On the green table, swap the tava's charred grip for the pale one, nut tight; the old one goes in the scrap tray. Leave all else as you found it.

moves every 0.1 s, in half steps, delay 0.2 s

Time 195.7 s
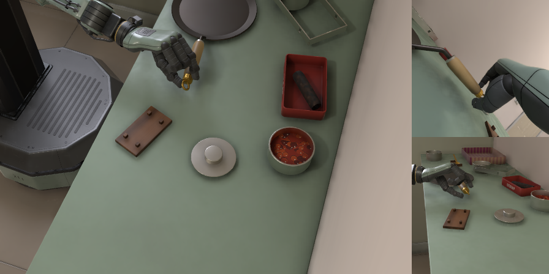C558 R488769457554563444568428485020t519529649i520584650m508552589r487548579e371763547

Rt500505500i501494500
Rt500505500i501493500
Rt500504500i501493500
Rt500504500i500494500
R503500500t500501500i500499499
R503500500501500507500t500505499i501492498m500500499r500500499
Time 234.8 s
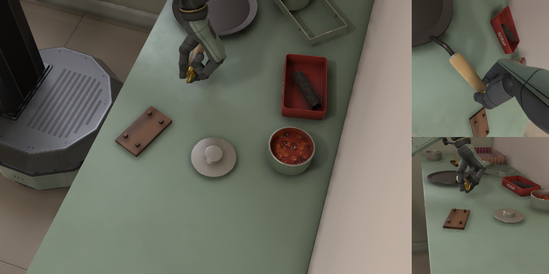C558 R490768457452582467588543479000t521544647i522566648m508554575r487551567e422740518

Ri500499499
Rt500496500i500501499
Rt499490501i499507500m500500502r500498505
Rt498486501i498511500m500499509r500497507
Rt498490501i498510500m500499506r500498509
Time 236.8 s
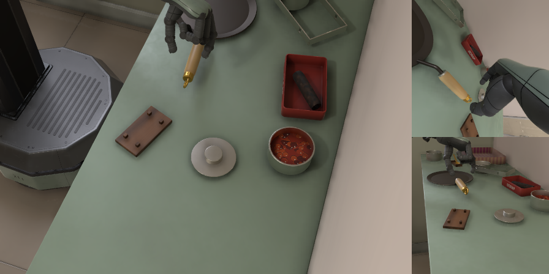C558 R490752465496585448596489474038t519517648i520596649m508552590r487548579e402755532

R482480513486502466500
R480480511486502466500
R482480510485502467500
R482482510485502467500
R483484511486500469500
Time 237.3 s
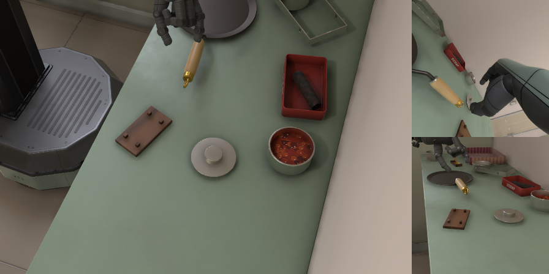C558 R486745468521574437587456477038t519517648i520596649m508552590r487548579e383761542

R487486510489500477500
R491490506492500483500
hold
hold
R500500500
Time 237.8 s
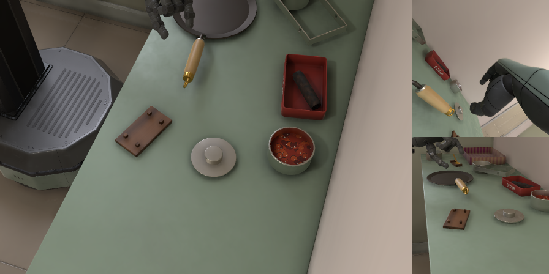C558 R482739471537559429573434483038t519517648i520596649m508552590r487548579e369763550

hold
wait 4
R501502499
hold
R500502500
hold
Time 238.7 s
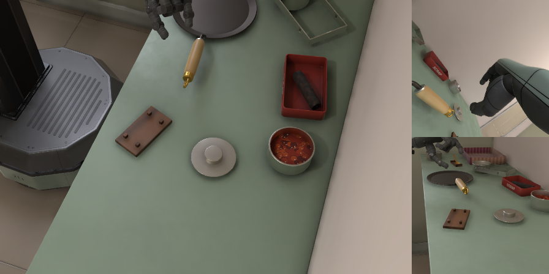C558 R482739471538559428573433484038t519517648i520596649m508552590r487548579e369763550

hold
hold
hold
hold
hold
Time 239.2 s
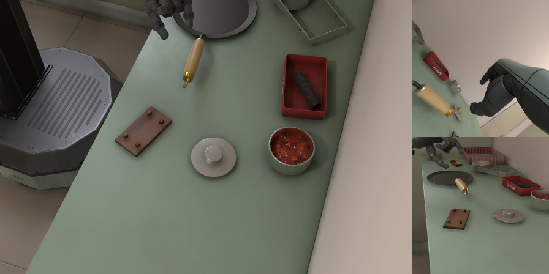C558 R482740471538559428573433484038t519517648i520596649m508552590r487548579e369763550

hold
hold
hold
hold
hold
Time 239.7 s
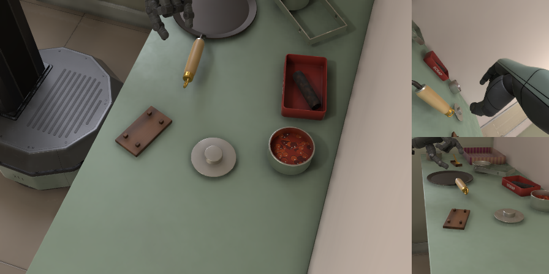C558 R482740471538559428573433484038t519517648i520596649m508552590r487548579e369763550

done
